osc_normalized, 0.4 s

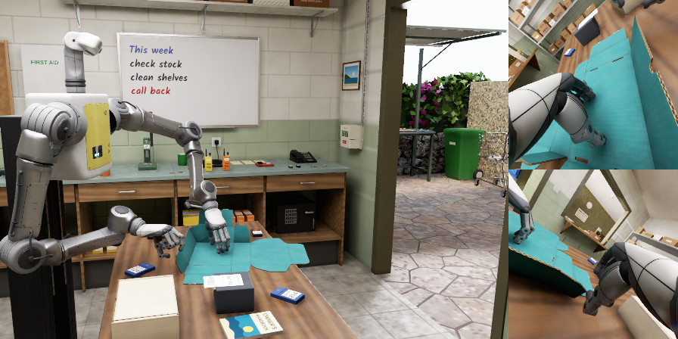R 384 -47 74, 52 -13 -85, 82 -20 53, 24, tips 15 22 122, 17 78 124, 7 47 80, -11 44 71. L 499 181 20, 6 2 -100, -50 87 -1, 79, tips 11 -3 134, 25 -99 135, 7 -99 135, -11 -100 132. Base. Camera 689 -1428 619, -2 98 -17, 100 2 0

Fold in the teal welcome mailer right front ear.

[-0.003, 0.000, 0.001, 0.000, 0.000, 0.000, 0.54, 0.000, 0.000, 0.000, 0.000, 0.000, 0.000, 0.000, 0.000, 0.000, 0.000, 0.000, 0.000, 0.000, -0.006, -0.058, 0.000, 0.000, 0.000, -0.53, 0.000, 0.000, 0.000, 0.000, 0.000, 0.000, 0.000, 0.000, 0.000, 0.000, 0.000, 0.000, 0.000, 0.000, 0.000]
